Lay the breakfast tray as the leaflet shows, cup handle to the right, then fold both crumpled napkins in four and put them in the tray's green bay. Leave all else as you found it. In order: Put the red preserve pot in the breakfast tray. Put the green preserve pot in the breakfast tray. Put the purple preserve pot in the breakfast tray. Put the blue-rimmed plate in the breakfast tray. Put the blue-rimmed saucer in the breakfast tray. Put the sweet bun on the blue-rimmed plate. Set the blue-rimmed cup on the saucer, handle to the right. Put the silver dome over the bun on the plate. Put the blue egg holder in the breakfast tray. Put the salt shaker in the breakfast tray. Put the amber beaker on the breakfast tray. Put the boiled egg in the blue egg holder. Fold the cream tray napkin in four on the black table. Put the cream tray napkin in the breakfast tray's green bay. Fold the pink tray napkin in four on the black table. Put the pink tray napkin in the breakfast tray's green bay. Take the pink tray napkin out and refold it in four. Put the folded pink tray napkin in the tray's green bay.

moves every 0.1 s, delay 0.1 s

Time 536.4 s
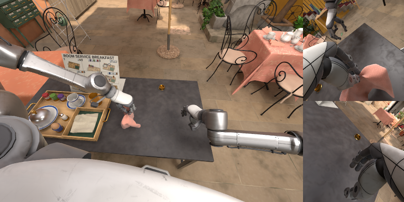C555 R550658326500600501471499596051t513517634i526584635m507585635r489543572e636586264 L462644331501600500400501510000t517457633i525443635m509444635r489454561e373540318 E514554

L477498497t502477490
L477498497500499501500t502477490
L477498496t502477490
L478498496t502477490
L478498497t502477490
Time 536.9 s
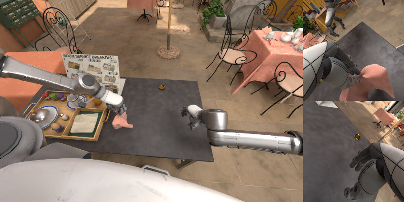C555 R550658326500600501471499596051t513517634i526584635m507585635r489543572e636586264 L450644330500600500400500509000t517457633i525443635m509444635r489454561e365538308 E514554

L477499498t502477490
L477500498t502477490
L477501498500499500500t502477490
L477502498t502477490
L477503499t502477490
